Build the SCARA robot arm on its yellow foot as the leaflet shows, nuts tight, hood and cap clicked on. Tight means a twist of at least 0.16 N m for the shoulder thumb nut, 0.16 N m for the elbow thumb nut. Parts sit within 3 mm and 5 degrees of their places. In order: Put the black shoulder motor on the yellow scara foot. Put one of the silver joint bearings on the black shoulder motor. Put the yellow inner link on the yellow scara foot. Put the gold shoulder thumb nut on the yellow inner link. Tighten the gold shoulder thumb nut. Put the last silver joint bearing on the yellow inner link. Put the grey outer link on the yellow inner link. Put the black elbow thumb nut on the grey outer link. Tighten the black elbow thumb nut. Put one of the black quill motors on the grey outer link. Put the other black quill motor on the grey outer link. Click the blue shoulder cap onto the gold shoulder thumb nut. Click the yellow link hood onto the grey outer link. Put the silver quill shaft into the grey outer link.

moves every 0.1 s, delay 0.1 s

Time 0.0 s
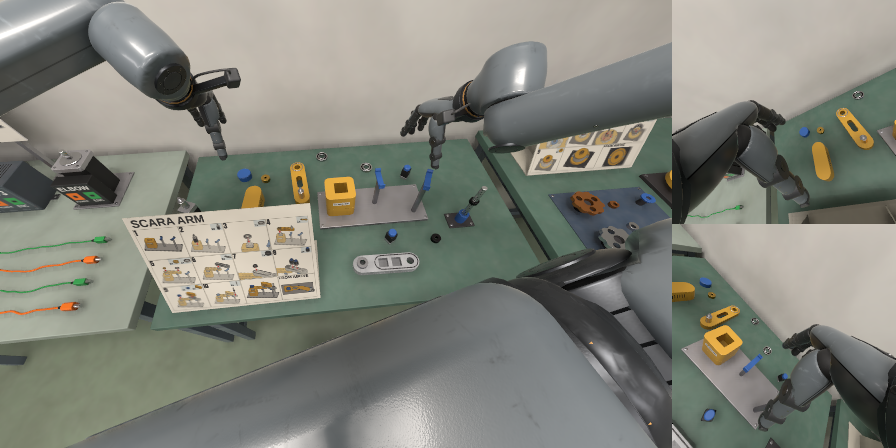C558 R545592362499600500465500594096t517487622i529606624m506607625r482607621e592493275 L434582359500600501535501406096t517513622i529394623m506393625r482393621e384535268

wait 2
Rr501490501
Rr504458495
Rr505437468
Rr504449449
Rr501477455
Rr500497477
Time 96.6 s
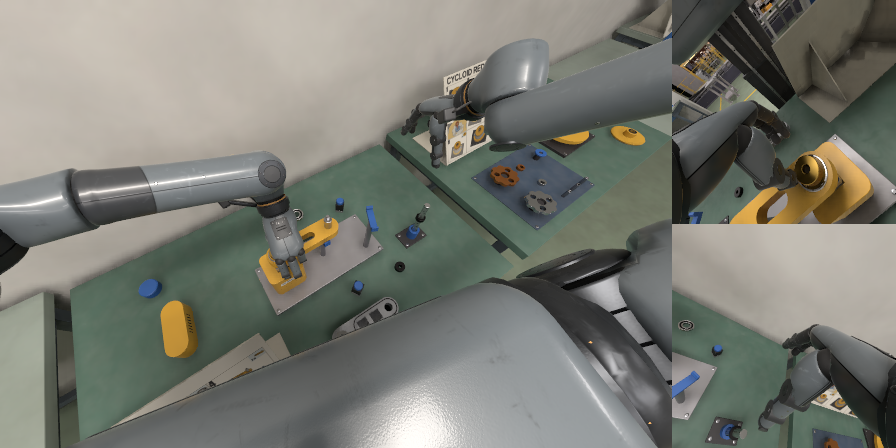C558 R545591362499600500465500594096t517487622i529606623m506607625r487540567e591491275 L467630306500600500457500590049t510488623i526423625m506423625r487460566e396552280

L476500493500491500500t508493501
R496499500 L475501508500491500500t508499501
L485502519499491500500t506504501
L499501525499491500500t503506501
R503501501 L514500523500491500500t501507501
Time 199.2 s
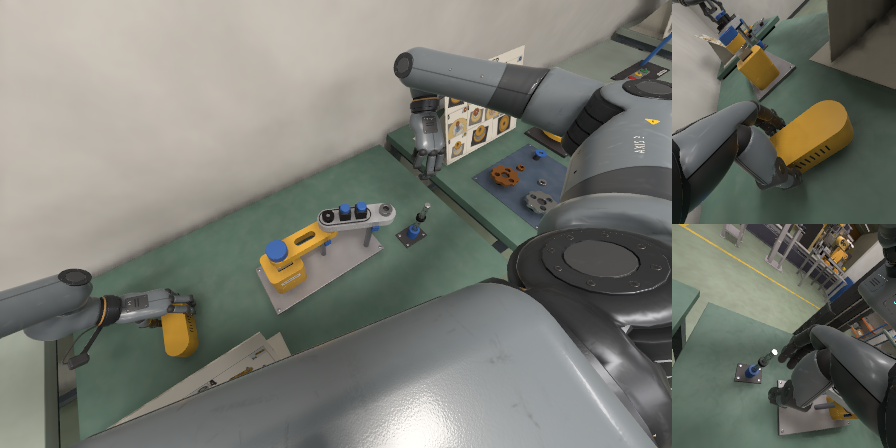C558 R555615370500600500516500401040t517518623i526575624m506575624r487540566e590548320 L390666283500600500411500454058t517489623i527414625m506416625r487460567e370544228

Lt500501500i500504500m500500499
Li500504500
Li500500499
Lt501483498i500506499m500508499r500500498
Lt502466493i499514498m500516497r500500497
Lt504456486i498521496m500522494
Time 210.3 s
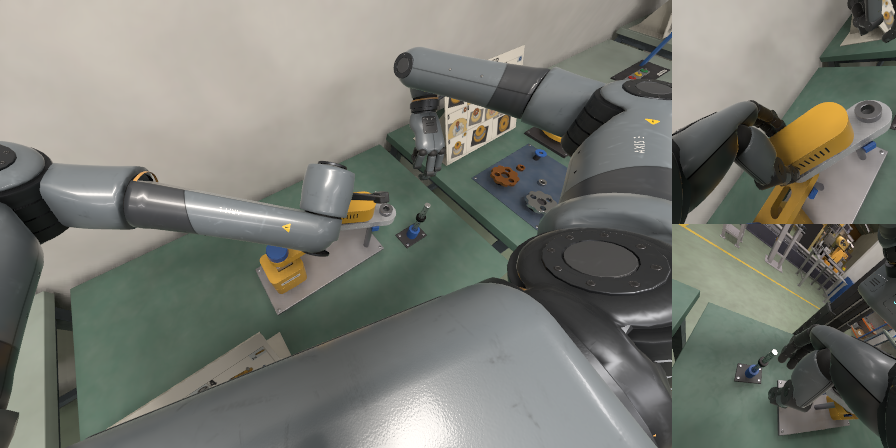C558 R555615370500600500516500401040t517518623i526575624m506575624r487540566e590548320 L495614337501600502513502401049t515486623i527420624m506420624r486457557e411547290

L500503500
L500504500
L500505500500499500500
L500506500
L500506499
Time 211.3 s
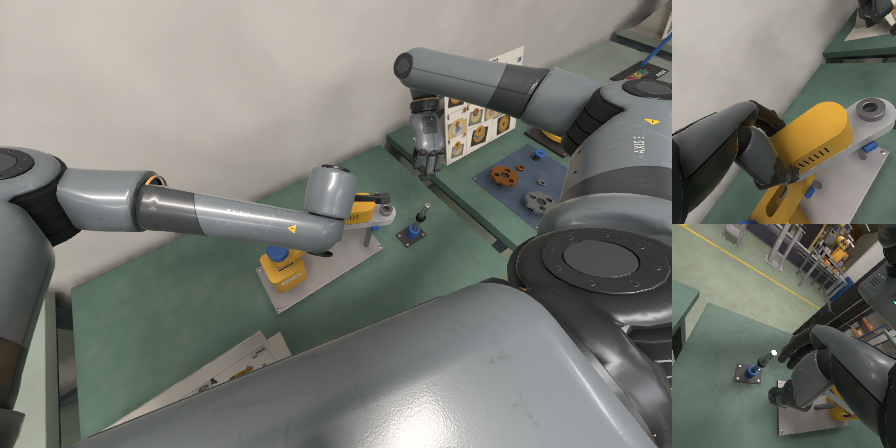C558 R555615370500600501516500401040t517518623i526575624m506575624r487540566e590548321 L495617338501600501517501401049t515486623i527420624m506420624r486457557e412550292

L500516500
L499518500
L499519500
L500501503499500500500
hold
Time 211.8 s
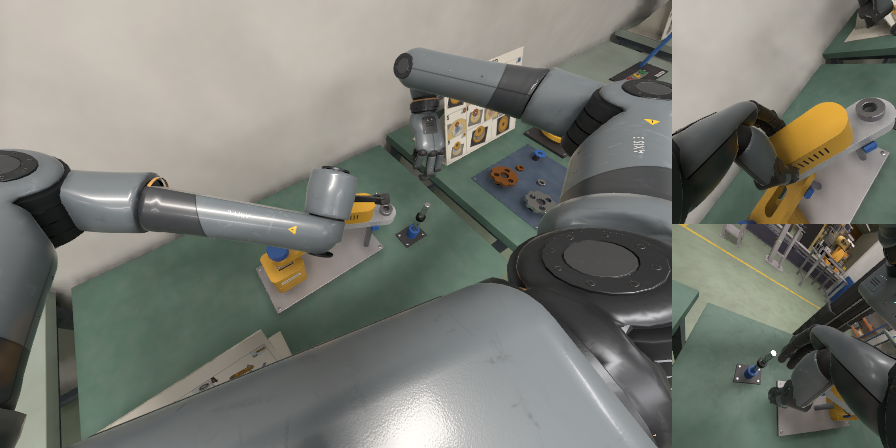C558 R555615370500600501516501401040t517518623i526575624m506575624r487540566e590548322 L495618338501600502517502401049t514486623i527421624m506420624r486457557e412551292

hold
hold
hold
hold
L500499501
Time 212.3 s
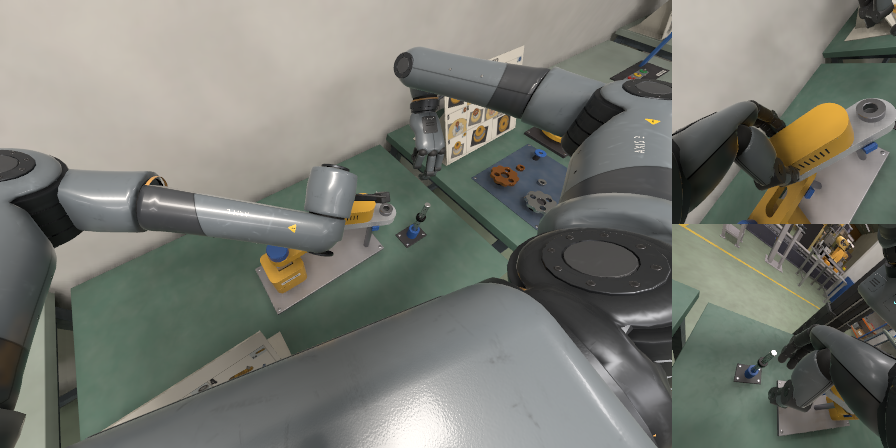C558 R555615370500600500516500401040t517518623i526575624m506575624r487540566e590548321 L495617338501600501517501401049t514487623i526421624m506421624r486457557e412550291

L500496500
L500496500
hold
L500496500501500500500
hold
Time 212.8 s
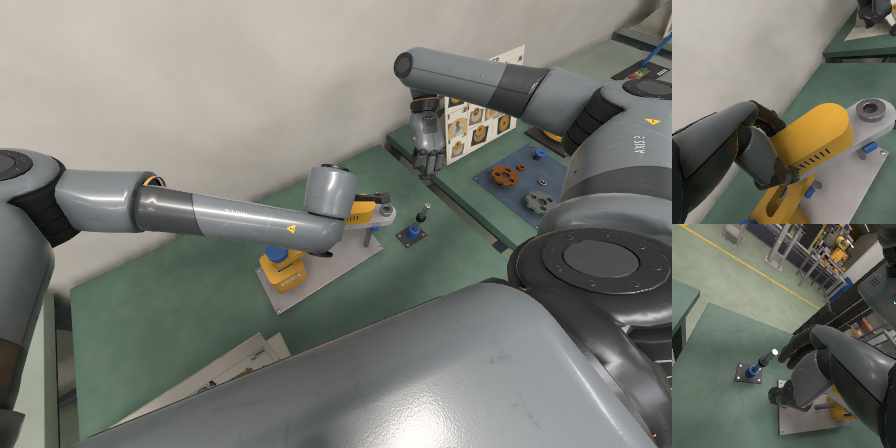C558 R555615370500600500516500401040t517518623i526575624m506575624r487540566e590548320 L495617337501600501517501401049t515487623i526421625m506420624r486457557e412550290

R500501497t500502500i500498500m500498500 L500497500t504465491i499516497m500516496
R504504487500502500500t500503500i500499500 L500499500t501488499i500505500m500506499
R508507475500504500500t501516498i499492499m500493498r500500498 L500500500t500501500i500499500m500499500
R511510463500507500500t500503500i500498500m500498500r500500501 Lt500501500
R512513457500508500500t500509498i500495499m500495499r500500499 L500499499t500501500i500498500m500498500
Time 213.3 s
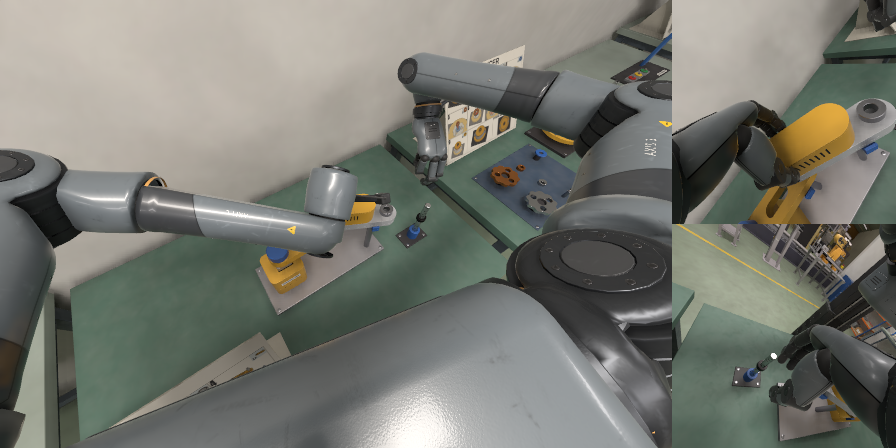C558 R556617365500600500513500401032t517523623i526572624m506572624r487540566e594547317 L495617337501600502517502401052t515489623i527420625m506420624r486457557e412550291

R510515464499507500500t499495501i500502500m500501501r500500501 L500495499t500501500i500498500m500498500
R507514477499505500500i500501501 L500490500t501505500i501494500m500494500r500501501
R503509490i500502501 L498481500t502509500i501490500m500489500r500501505e498488500
L494475499t502506500i501492500m500492500r500503507e494485498
L479478493t501502500i500497500m500497500r500502507e479485490
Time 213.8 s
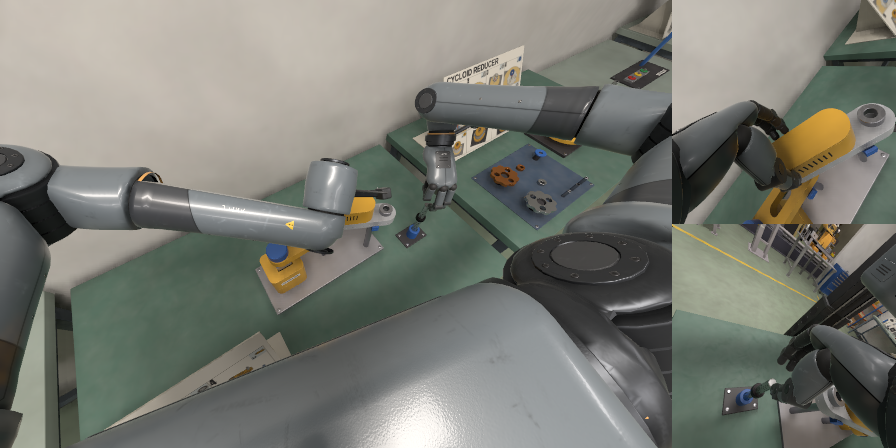C558 R561623350500600500503500400031t517523623i526571625m506571624r487540566e602543308 L495612337501600502517502402065t515494623i527413625m506412624r487458558e411548291

R500500499 L461487487499500500500i500501500m500502500r500501505
L452492484
L453495484499500501500t500499500
L462497487r500500501e470491473
L473498491
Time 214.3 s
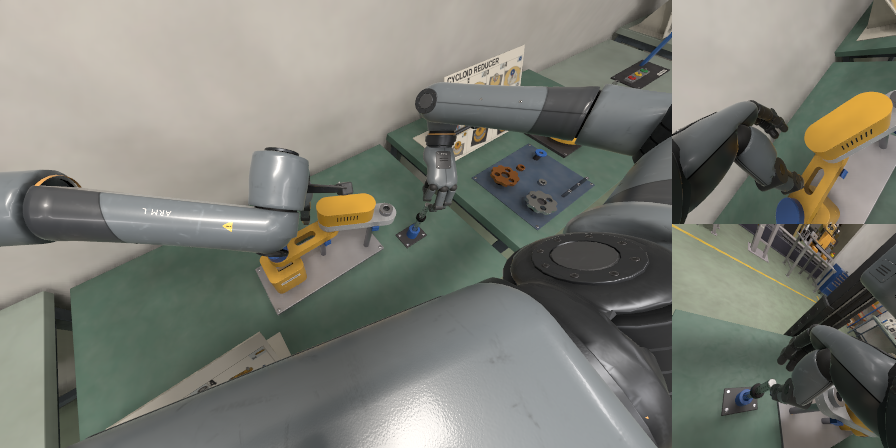C558 R561623349500600500503500400031t517523623i526571625m506571624r487540567e603543308 L476604331501600501517501401069t516496623i527411625m506411624r487460566e394542279

L487499496
L496500499
L500500500
hold
R499501500t500502500i500497500m500498500
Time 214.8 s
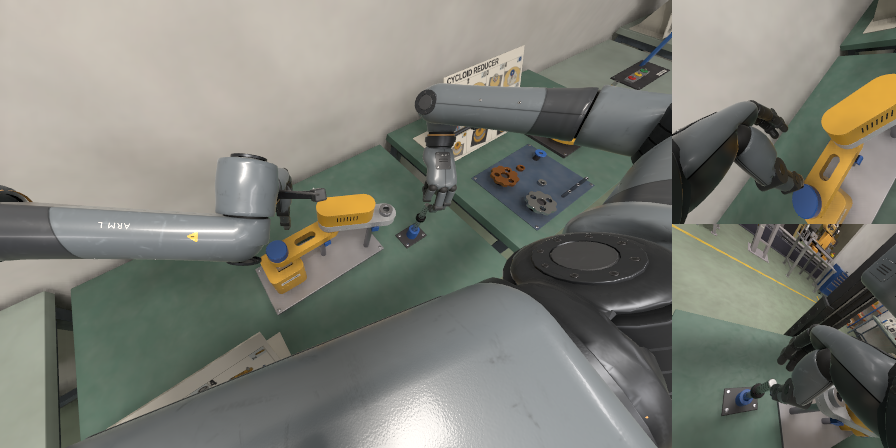C558 R561624349500600500503500400031t517523623i526571625m506571624r487540567e602543308 L469604328500600501517501401069t516496623i527411625m506411624r487460567e388541273

R499507501t500503500i500498500m500499500
R500515503500500501500t501515497i499492498m500493498r500500498
R500522503t500503500i500498500m500497500r500500501
R500524501t501509498i500494499m500495499r500500499
R500521500t500495502i500502501m500501502r500500501
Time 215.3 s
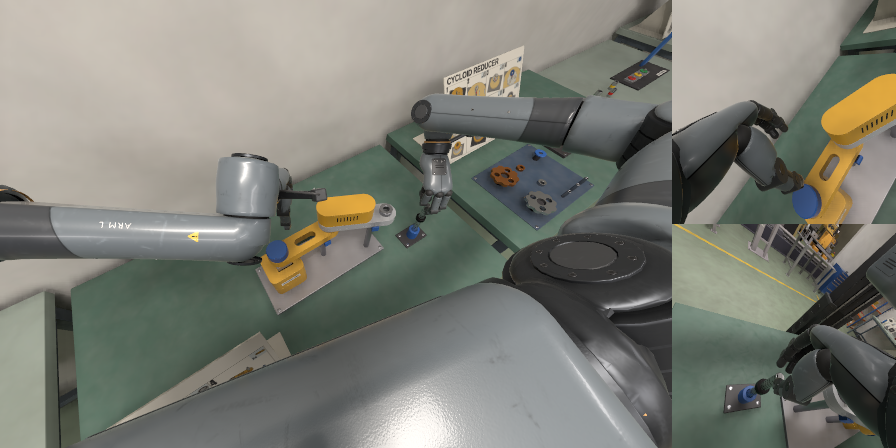C558 R560632350499600500503500400017t517531622i525565624m506565624r487540566e601548310 L469604329500600501517501401069t516496623i527411625m506411624r487460567e388541273

R500514499t500503500i500498500m500498500r500500499
R500507499t499495502i500503501m500502501r500500501
hold
R500500500
Rt500498500
Rt500505500i500496500m500497500
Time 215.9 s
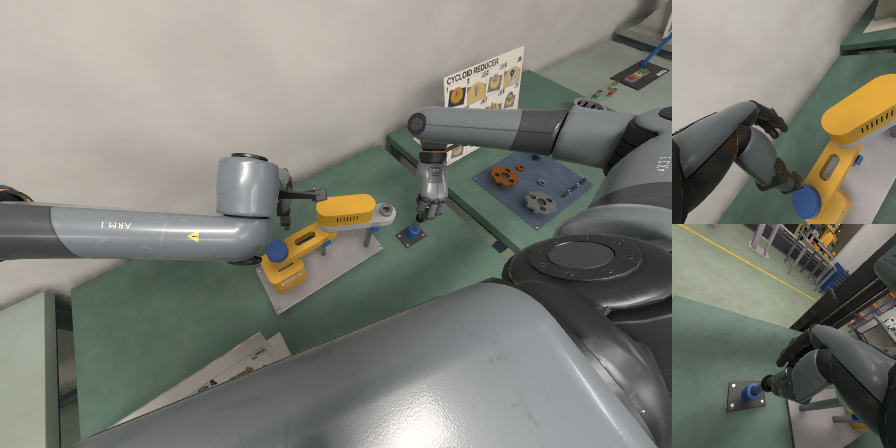C558 R560636350500600500503500400022t516528624i525567625m506567625r487540567e600550310 L469604329500600501517501401069t516496623i527411625m506411624r487460567e388541273

Rt500507500i499494500m500495500
Ri499494500m500495500
Rt500506500i499494500m500495500
Rt500506500i499494500m500495500
Rt500501499m500499499
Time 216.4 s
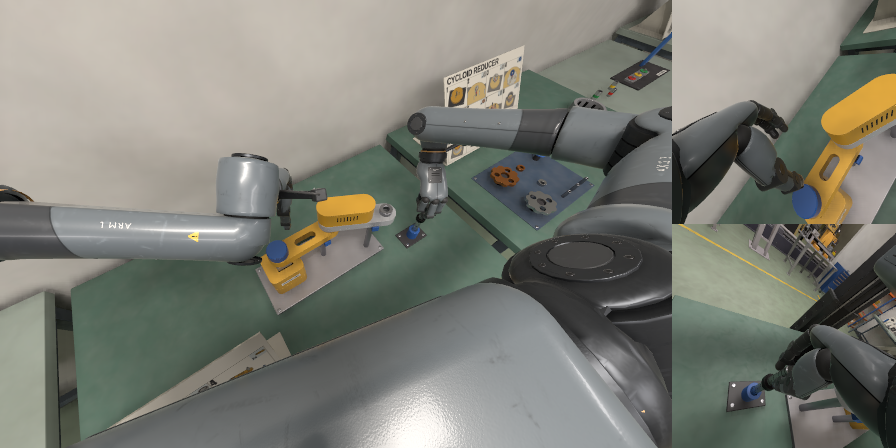C558 R560636350499600500503500400010t516534624i525560625m506561625r487540567e601550310 L469604329500600501517501401069t516496623i527411625m506411624r487460567e388541273

Rt502511496i500495498m500496498r500500499
Rt503521492i499491496m500492496r500500497
R500499500t503525490i499490495m500490495
R500492500t503519493i499491496m500492496r500500497
R499483500r500500497
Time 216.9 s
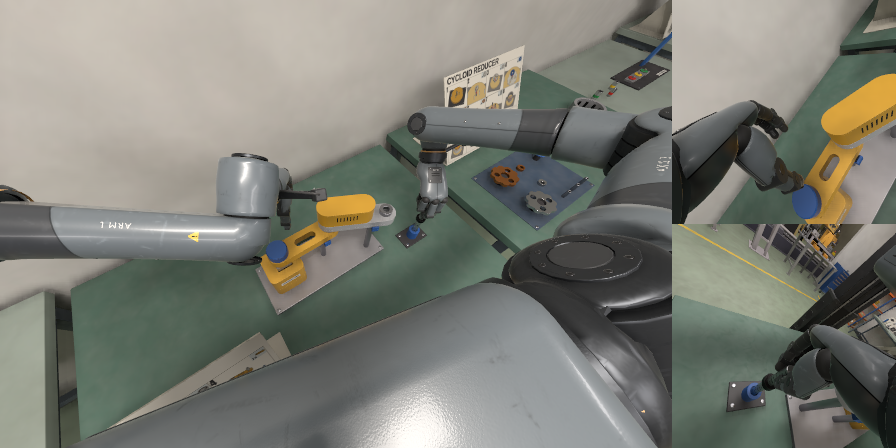C558 R560636350499600500503500400006t516537623i525558625m506560624r487540564e600550310 L469604329500600500517500401069t516496623i527411625m506411624r487460567e388541273

R499476500t503520492i499489496m500490496r500500497
R499472499t503522491i499488495r500500497e503484496 Le500499500
R500466499500502500500t503524490i499487495m500488495r500500497e504482495
R499461500500503500500t504525490i499486495e504482494
R498455501500504500500m500488494r500501498e504482493
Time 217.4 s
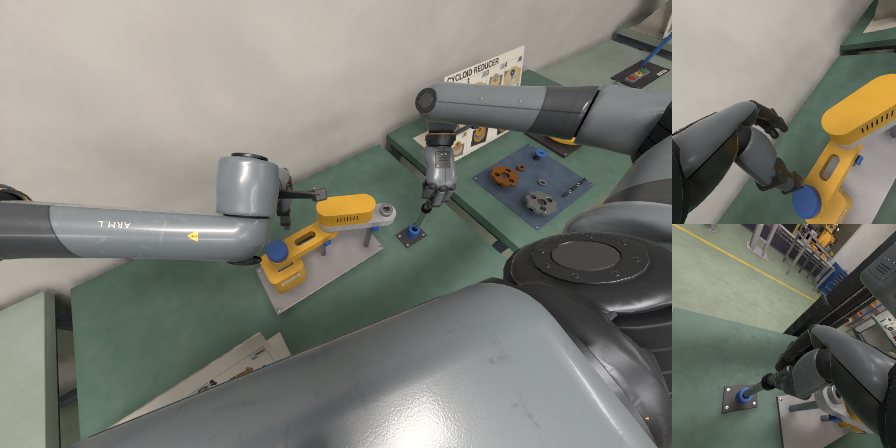C558 R560622350500600500501500400006t516537623i525558624m506560624r487540559e602543308 L469604329500600500517500401069t516496623i527411625m506411624r487460567e388540273

R496450502500505500500r500501498e502483495
R492447505500506500500e500484497
R486449508499506500500e496490503
R476457513499505500500r500501499e489499514
R466466517500505500500e484503520
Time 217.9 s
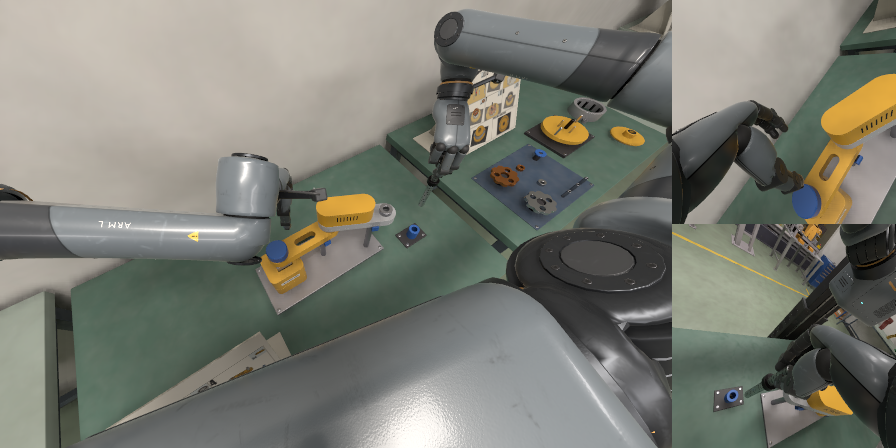C558 R556595353500600500491500400006t516537623i525558625m506560624r487541557e603534306 L469604329500600501517501401069t516496623i527411625m506411624r487460567e388540273

R459474512500505500500e482504521
R455479501500505500500e484502517
R461481483500506500500e493498507
R469482468500506500500e503490495
R479486463500505501500e508490490
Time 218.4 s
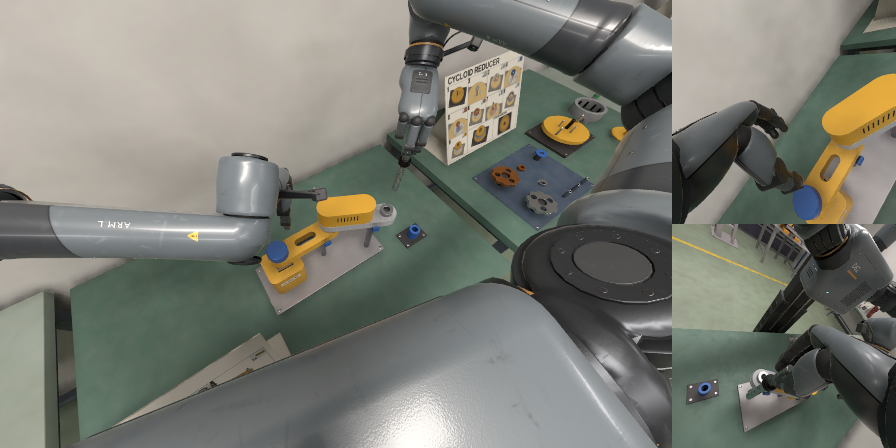C558 R535583352500600500482500402006t516537623i525558625m506560624r486542557e596535314 L469604328500600500517500401069t516496623i527411625m506411624r487460567e389540273

R485490467500504501500e508493490
R491499479e505497494
R495506490e502498497
R498506497499501500500
hold
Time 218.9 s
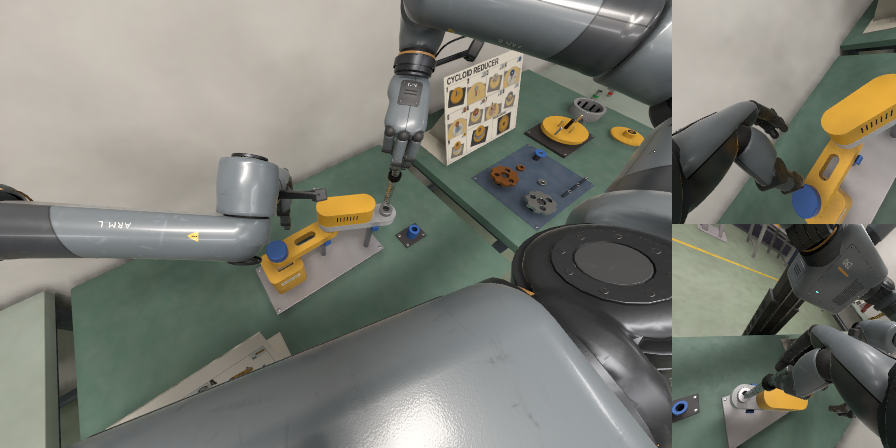C558 R529582341500600500477500403006t516537623i525558625m506560624r486542557e599532311 L469604328500600500517500401069t516496623i527411625m506411624r487460567e388540273

hold
R500499499
hold
hold
hold
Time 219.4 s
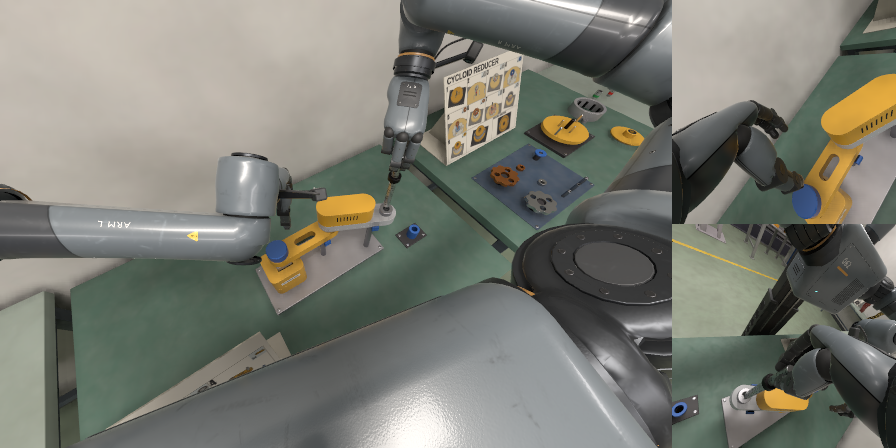C558 R529582341500600500476500403006t516537623i525558625m506560624r486542557e598532311 L469604329500600501517501401069t516496623i527411625m506411624r487460567e388540273

hold
hold
hold
hold
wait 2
R501501500500500501500
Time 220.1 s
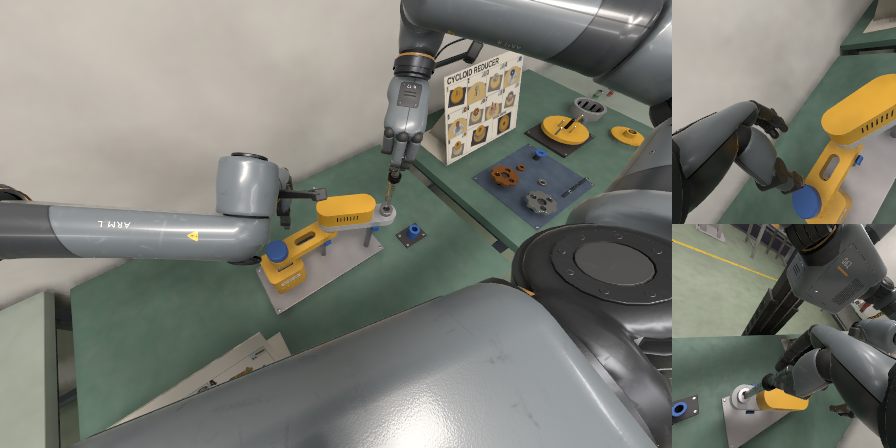C558 R529582341500600500476500403006t516537623i525558625m506560624r486542557e598532311 L469604329500600500517500401069t516496623i527411625m506411624r487460567e388540273

R503503501499500502500
R503504502498500502500
R503503502498500501500
hold
hold
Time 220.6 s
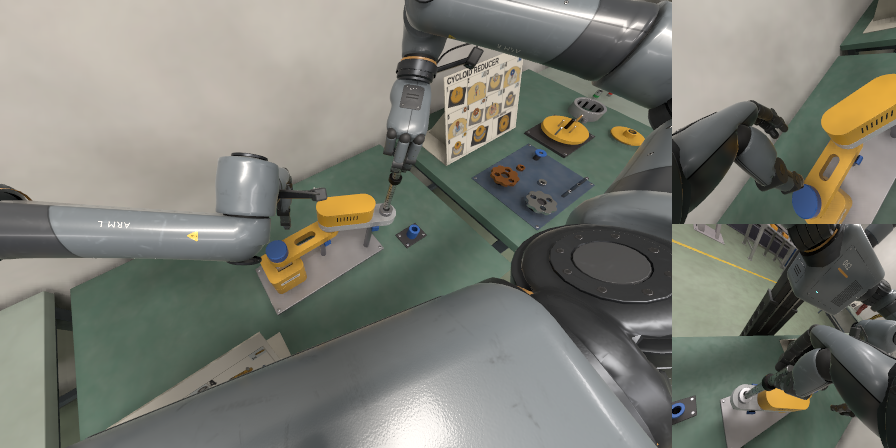C558 R530584341498600497476497403006t516537623i525558625m506560624r486542557e599533311 L469604329500600500517500401069t516496623i527411625m506411624r487460567e388540273

hold
R500499499
hold
R500499500
hold
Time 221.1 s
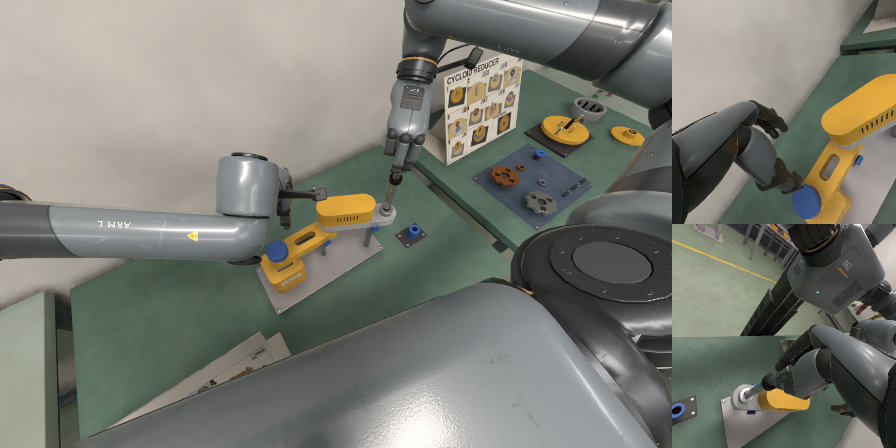C558 R530584341498600497477497403006t516537623i525558625m506560624r486542557e599533311 L469604329500600500517501401069t516496623i527411625m506411624r487460567e388540273

hold
hold
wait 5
R500499500499500500500
R500500500
R500503499
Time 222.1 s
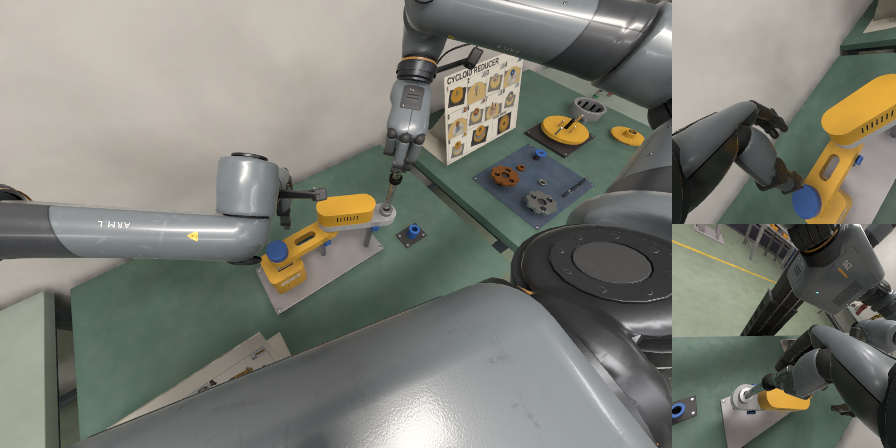C558 R530584342498600497477497403006t516537623i525558625m506560624r486542557e599533311 L469604329500600500517501401069t516496623i527411625m506411624r487460567e388540273

R500504499
R500504500
R500505500
R500505499
R500505499
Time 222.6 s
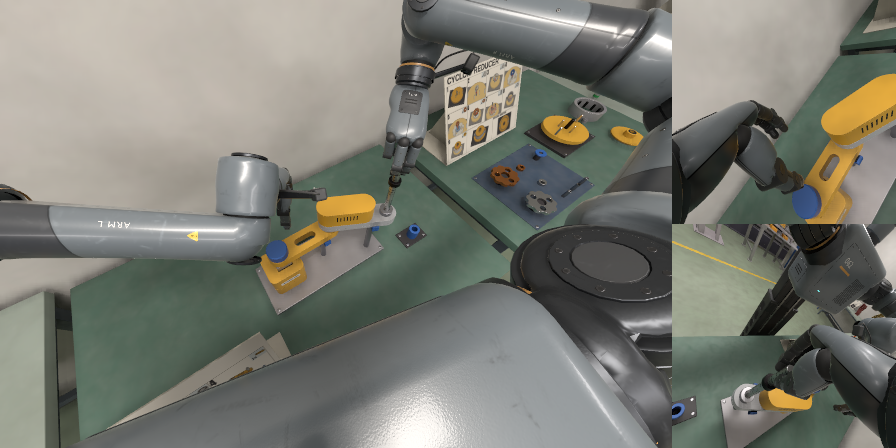C558 R530586342498600497477496403006t516537623i525558625m506560624r486542557e599534311 L469604329500600500517501401069t516496623i527411625m506411624r487460567e388540273

R500505500
R500503500
Rt503524490i499486494r500501500
R500499499
hold
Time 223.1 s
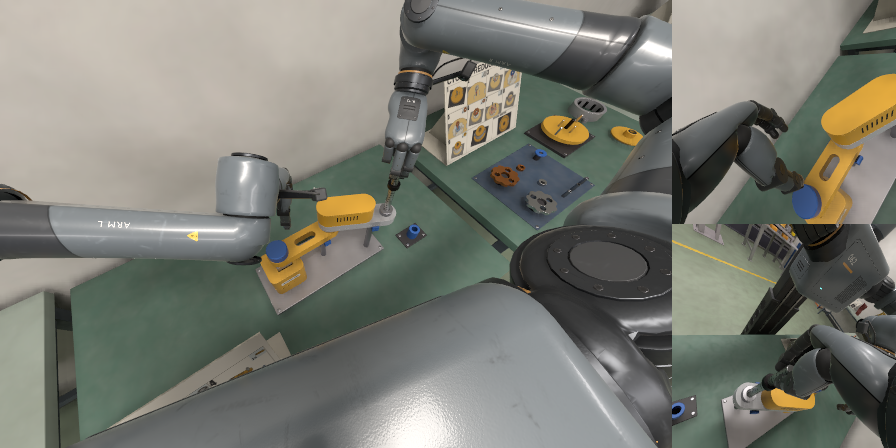C558 R530589342498600496477496403006t516537623i524558625m506560624r486543556e599534311 L469604329500600500517500401069t516496623i527411625m506411624r487460567e388540273

hold
hold
R500507500
R500515500
R499521500
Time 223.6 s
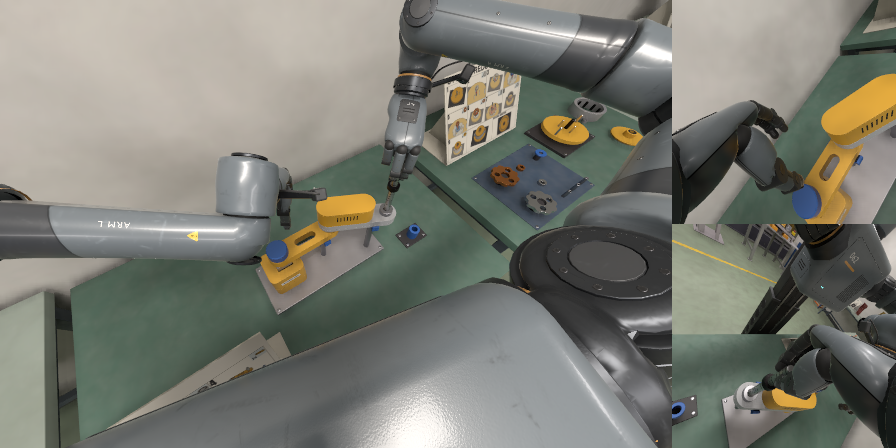C558 R530591342498600497477496403006t516537623i524558625m506560624r486543556e599535311 L469604329500600501517501401069t516496623i527411625m506411624r487460567e388540273

R499523499
R500524499
R500524499
R500523500
R500521500
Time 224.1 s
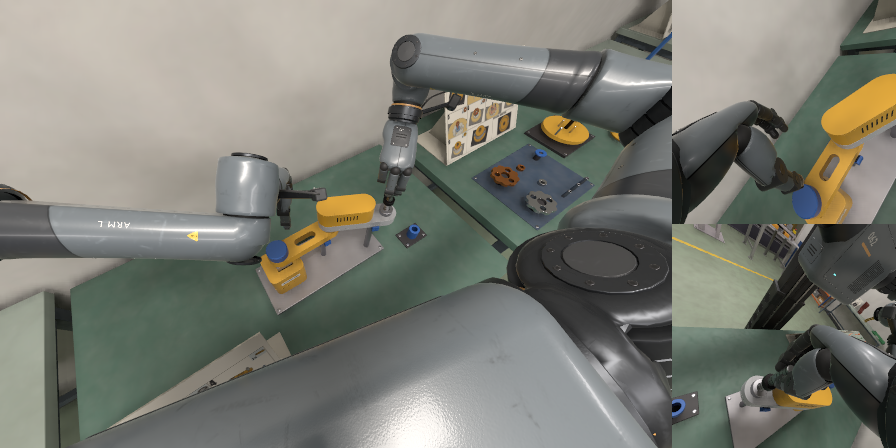C558 R530605342498600496477496403006t516537623i524558624m506560624r486543556e598541313 L469604329500600501517501401069t516496623i527411625m506411624r487460567e388540273

R500515500
R500509500
hold
R500500499
hold
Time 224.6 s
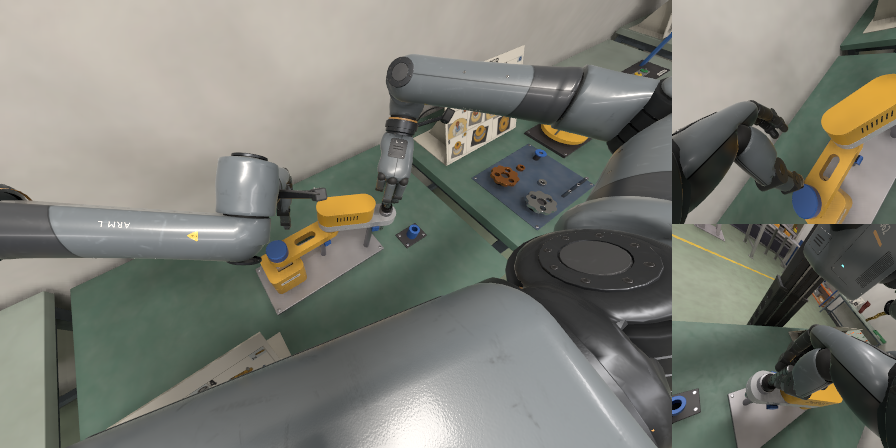C558 R530610342498600497477496403005t516537623i524558624m506560624r486543556e598543313 L469604329500600501517501401069t516496623i527411625m506411624r487460567e388540273

hold
R500501500t502512496i499493498m500494498
Rt500499500i500499500m500499500
Ri500501500m500501500
R500500500t500499500i500501500m500502500
R500496500t500499500i500502500m500502500
R500490500t500498500i500503500m500502500
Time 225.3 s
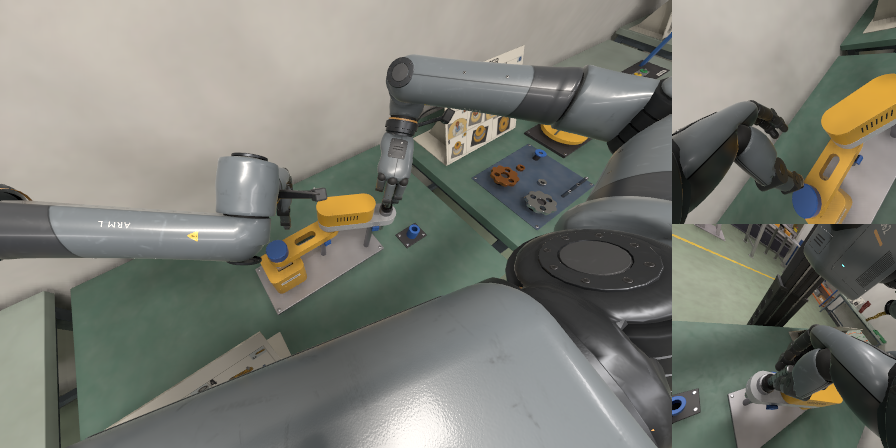C558 R530610342498600497477496403010t516534624i525560625m506562625r486543556e598543313 L469604329500600501517501401069t516496623i527411625m506411624r487460567e388540273

R500481500t500490499i501509499m500508499r500498504
R499472499m500511499r500497506e501488498
R499462499t501493500m500506500r500498507e501483497
R500455499501500499500m500500501r500499506
R500451500i500500501
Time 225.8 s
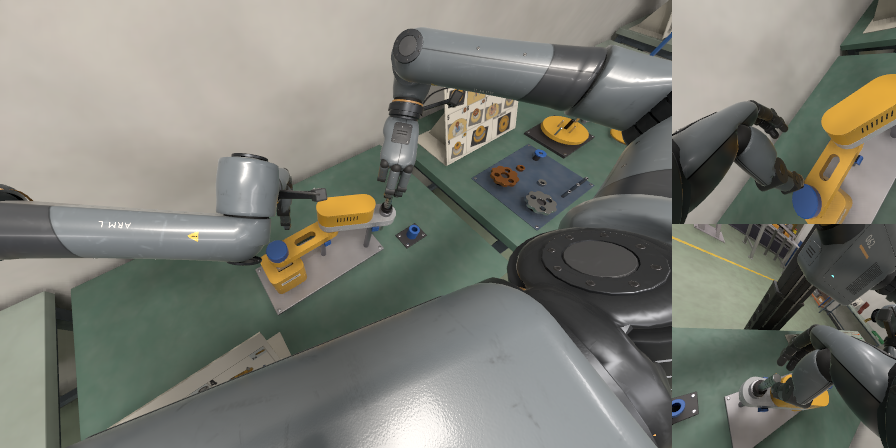C558 R530596342498600497477497403029t516525623i526569624m506572624r487540563e599536311 L469604329500600501517501401069t516496623i527411625m506411624r487460567e388540273

R499450500501500499500m500498500
R499451500r500500501
R500454500501500499500
R500464500
R500474500
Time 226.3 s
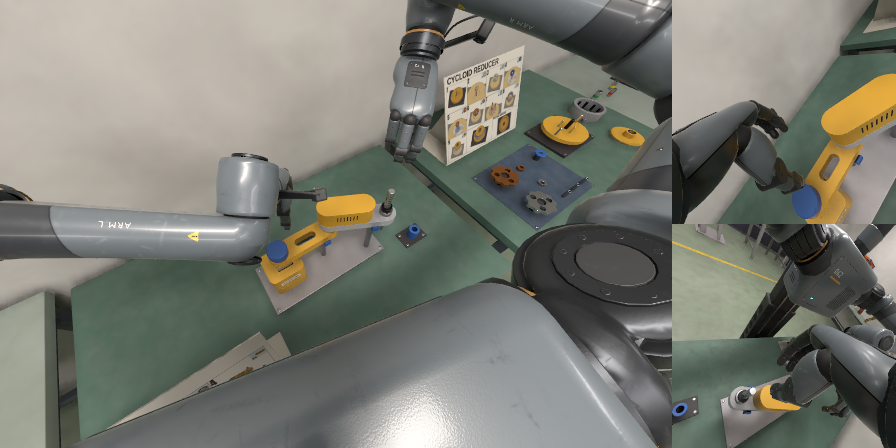C558 R530570342499600500477500403028t517524624i525569625m506569625r487540566e598530311 L469604329500600501517501401069t516496623i527411625m506411624r487460567e388540273

R500486500
hold
R500500500
hold
hold
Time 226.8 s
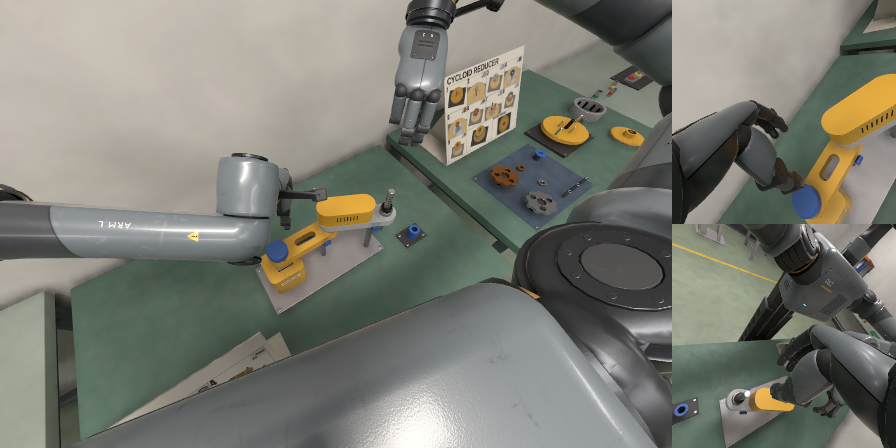C558 R530565342500600500477500403028t517524624i525569625m506569625r487540566e598529311 L469604329500600501517501401069t516496623i527411625m506411624r487460567e388540273

hold
hold
hold
hold
hold
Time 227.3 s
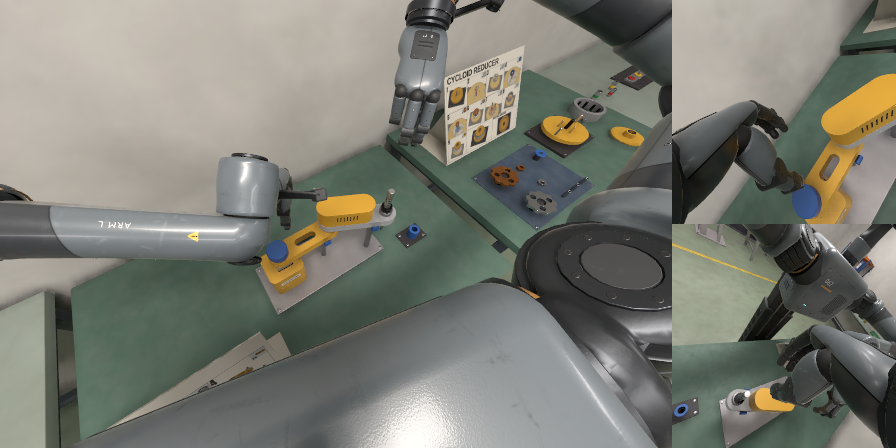C558 R530565342500600500477499403028t517524624i525569625m506569625r487540566e598529311 L469604329500600501517501401069t516496623i527411625m506411624r487460567e388540273

done
